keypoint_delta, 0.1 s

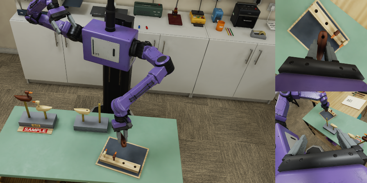R -333 732 1284, 58 59 -56, -70 2 -71, 94. L 17 1117 830, 11 94 -33, -94 -1 -34, 26. Base. Camera 2015, 6 67 74, 100 -9 0

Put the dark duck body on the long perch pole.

R500500500 L496487513510501508463500484 B500500500
